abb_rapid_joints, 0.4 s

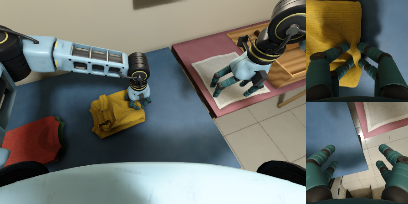R joints 89 73 -77 132 -82 99 -33, 356 -246 951, 0 0 -100, 4 -100 0, 81, tips 19 -48 131, 19 48 131, -19 48 131, -19 -48 131. L joints 91 23 -112 104 -94 73 11, 396 61 778, -3 8 -100, 33 -94 -8, 12, tips 19 7 132, 19 -21 131, -19 -12 132, -19 11 132. Torso joints 628. Base. Head 0 62. Camera 117 -1 1310, 47 0 -88, 0 -100 0
T_ROB_R: MoveAbsJ [89.0,72.7,-77.2,131.7,-82.4,98.8,-32.6], vmax, fine, tool0;
T_ROB_R: g_MoveTo 80.6;
T_ROB_R: Set_thumb [18.6,-48.4,131.0];
T_ROB_R: Set_index [18.6,48.4,131.2];
T_ROB_R: Set_middle [-18.6,48.3,131.2];
T_ROB_R: Set_ring [-18.6,-48.5,131.1];
T_ROB_L: MoveAbsJ [91.1,23.1,-112.3,104.4,-93.9,73.4,11.3], vmax, fine, tool0;
T_ROB_L: g_MoveTo 12.3;
T_ROB_L: Set_thumb [18.6,7.5,131.8];
T_ROB_L: Set_index [18.6,-21.0,130.6];
T_ROB_L: Set_middle [-18.6,-12.0,132.2];
T_ROB_L: Set_ring [-18.6,10.6,131.5];
Set_torso [628.4];
Set_base [0.0,0.0,0.0];
Set_head [-0.1,61.7];

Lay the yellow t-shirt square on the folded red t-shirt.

T_ROB_R: MoveAbsJ [89.0,72.7,-77.2,131.6,-82.3,98.9,-32.6], vmax, fine, tool0;
T_ROB_R: g_MoveTo 81.0;
T_ROB_R: Set_thumb [18.6,-48.6,131.0];
T_ROB_R: Set_index [18.6,48.5,131.1];
T_ROB_R: Set_middle [-18.6,48.7,131.1];
T_ROB_R: Set_ring [-18.6,-48.8,131.1];
T_ROB_L: MoveAbsJ [90.8,23.3,-112.4,104.3,-94.0,72.8,11.1], vmax, fine, tool0;
T_ROB_L: g_MoveTo 5.4;
T_ROB_L: Set_thumb [18.6,1.9,130.8];
T_ROB_L: Set_index [18.6,-21.6,131.3];
T_ROB_L: Set_middle [-18.6,-8.6,130.7];
T_ROB_L: Set_ring [-18.6,3.2,130.7];
Set_base [-0.1,-0.1,0.0];
